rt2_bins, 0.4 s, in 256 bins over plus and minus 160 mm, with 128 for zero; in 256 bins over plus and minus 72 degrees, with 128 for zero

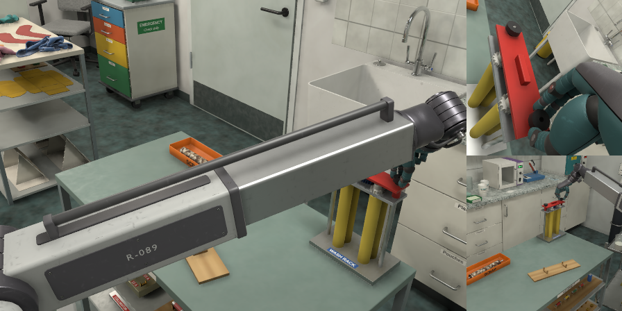R 853 77 276, 1 0 -100, 44 90 0, 19, tips 15 30 122, 24 64 123, 7 64 122, -8 29 64, -17 31 57. Base. Camera 147 -568 818, 37 79 -49, 91 -41 2

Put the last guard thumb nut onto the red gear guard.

0 128 129 127 129 128 71 243 128 128 128 128 128 128 128 128 128 128 128 128 128 128 128 128 128 128
